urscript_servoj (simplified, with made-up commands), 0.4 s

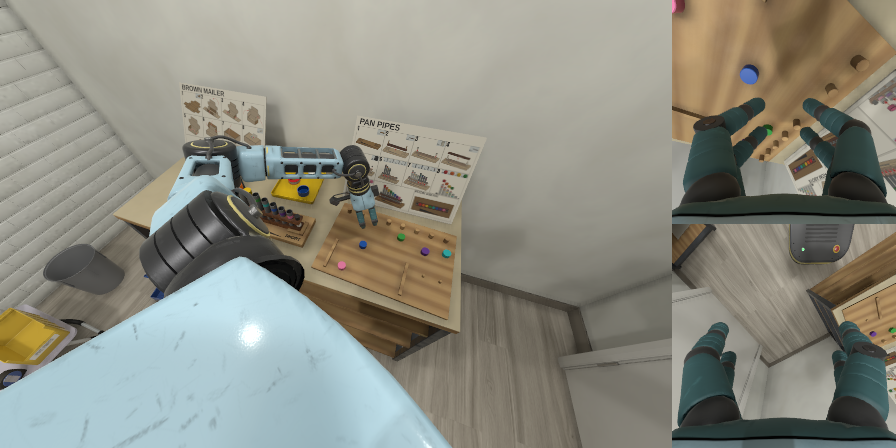R joints -12 123 35 120 128 -90 -46, 364 -262 407, 0 0 -100, 0 100 0, 112, tips 19 -66 131, 19 66 131, -19 66 131, -19 -66 131. L joints 21 73 -37 106 -107 65 85, 454 358 98, 21 -14 -97, 51 86 -1, 38, tips 18 27 131, 19 -27 131, -19 -27 131, -19 27 131. Torso joints 726. Base. Head 52 53. Camera 98 60 659, 37 48 -80, 79 -61 0
right: servoj([-0.2118, 2.1502, 0.6193, 2.0868, 2.2340, -1.5701, -0.8112])
right: rq_move(0)
right: set_thumb([0.019, -0.066, 0.131])
right: set_index([0.019, 0.066, 0.131])
right: set_middle([-0.019, 0.066, 0.131])
right: set_ring([-0.019, -0.066, 0.131])
left: servoj([0.3662, 1.2785, -0.6486, 1.8468, -1.8761, 1.1406, 1.4760])
left: rq_move(168)
left: set_thumb([0.018, 0.027, 0.131])
left: set_index([0.019, -0.027, 0.131])
left: set_middle([-0.019, -0.027, 0.131])
left: set_ring([-0.019, 0.027, 0.131])
set_torso([0.726])
set_base([0.000, 0.000, 0.0000])
set_head([0.9114, 0.9195])

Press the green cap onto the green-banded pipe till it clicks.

right: servoj([-0.2103, 2.1489, 0.6189, 2.0888, 2.2343, -1.5707, -0.8101])
left: servoj([0.6198, 0.8026, -0.7851, 1.5530, -2.1815, 1.2937, 1.5963])
left: rq_move(167)
set_base([0.000, 0.000, -0.0004])
set_head([0.9096, 0.9196])
